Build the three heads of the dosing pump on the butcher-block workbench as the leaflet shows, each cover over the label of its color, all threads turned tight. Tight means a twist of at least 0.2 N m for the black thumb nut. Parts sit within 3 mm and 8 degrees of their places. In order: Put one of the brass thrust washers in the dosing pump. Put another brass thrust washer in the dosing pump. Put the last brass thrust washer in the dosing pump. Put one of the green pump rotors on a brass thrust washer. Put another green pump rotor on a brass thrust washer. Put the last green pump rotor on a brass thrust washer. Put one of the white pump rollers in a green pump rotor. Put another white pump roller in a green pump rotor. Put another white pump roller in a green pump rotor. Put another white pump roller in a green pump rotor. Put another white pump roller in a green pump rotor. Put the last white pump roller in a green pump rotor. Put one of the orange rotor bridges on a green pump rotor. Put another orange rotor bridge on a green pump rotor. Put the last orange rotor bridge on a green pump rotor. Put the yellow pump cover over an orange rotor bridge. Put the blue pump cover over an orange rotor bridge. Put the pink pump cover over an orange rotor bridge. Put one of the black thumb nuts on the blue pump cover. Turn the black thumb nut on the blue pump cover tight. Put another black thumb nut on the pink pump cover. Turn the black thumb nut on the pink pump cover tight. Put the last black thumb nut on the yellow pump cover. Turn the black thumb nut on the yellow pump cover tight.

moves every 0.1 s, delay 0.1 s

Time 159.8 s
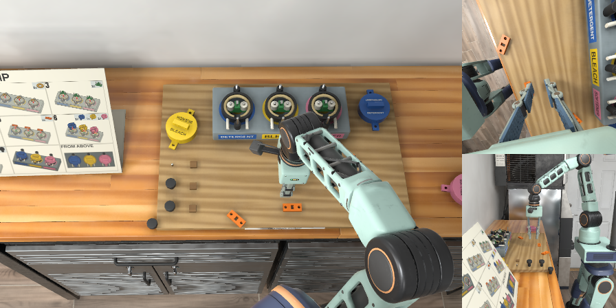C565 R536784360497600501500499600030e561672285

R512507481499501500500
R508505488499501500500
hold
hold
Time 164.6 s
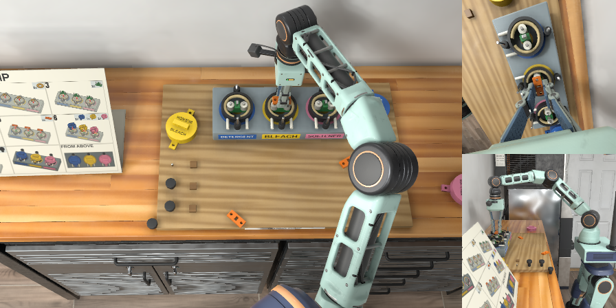C565 R536776416497600499501501600019e568700335

R499506500
R500506500
R500505500
R500503500
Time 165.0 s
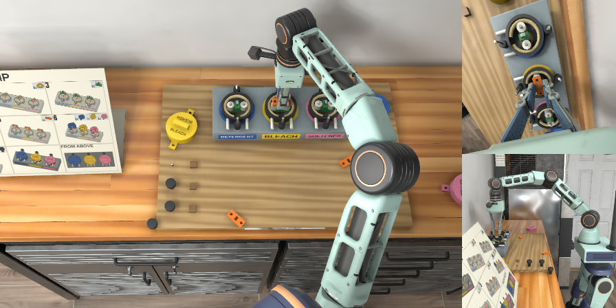C565 R536778416497600499501501600019e569701335

hold
hold
hold
R500500500500501500510
hold
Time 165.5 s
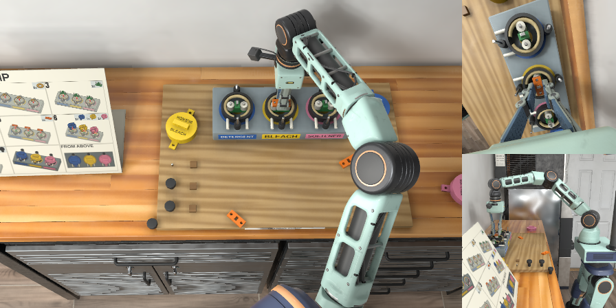C565 R536779416497600499501501600019e569701335

hold
R500499500
R500492499
R501484498500499500500
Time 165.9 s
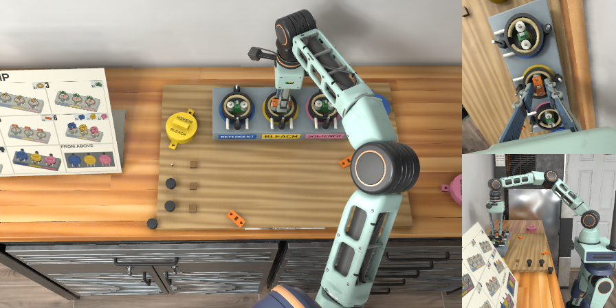C565 R536779416497600499502501600029e569701335

R507484495500497500500
R513488491500496500500
R521492485500494500500
R528494479500491500500
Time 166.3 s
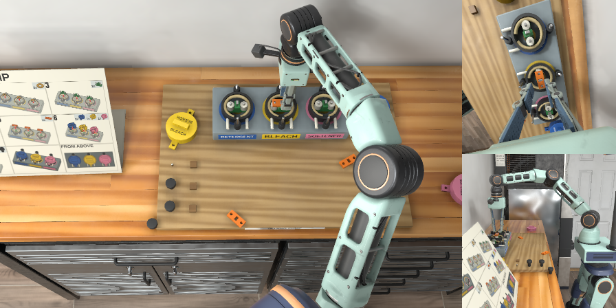C565 R539773414497600499498501600029e570698332

R535495474500488500500
R539497471500487500500e523486468
R541500469499487500500e523489467
R541504469499486500500e521490468
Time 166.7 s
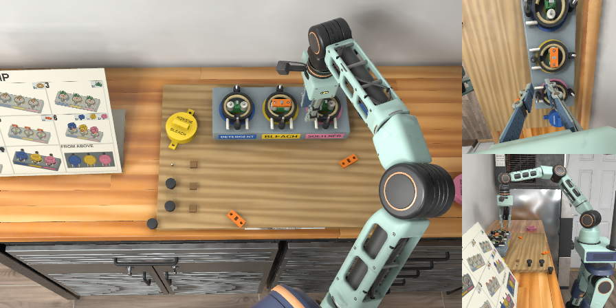C565 R554770403497600500481499598030e579691319

R537512472499487500500e518493472
R535521473499488500500e518497476
R532529475499489500500e518501479
R528530479500490500500
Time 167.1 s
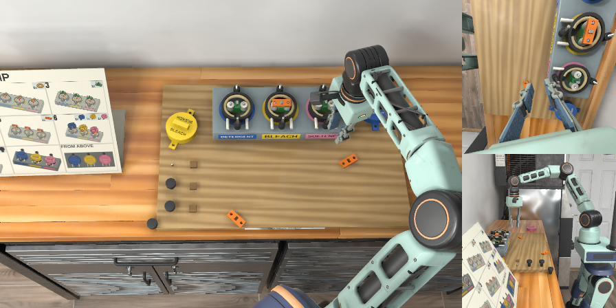C565 R571775391497600500462499593029e588688306

R520525485500493500500
R512519490499496500500
R505510496
R501503499
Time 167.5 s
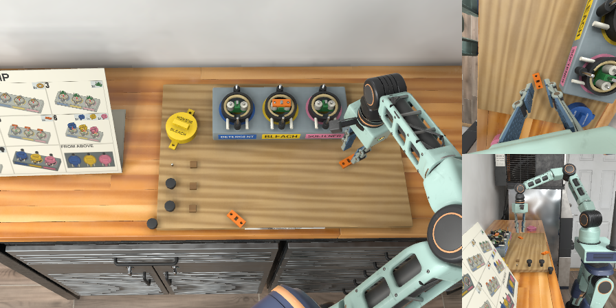C565 R580787383497600500452498588029e594689301

hold
hold
R500508500
R501516500
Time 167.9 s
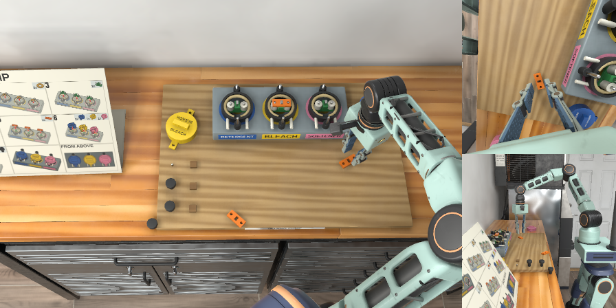C565 R580788383497600500452499588029e594690301

R500518500
R500516500
R499512500
R500507500
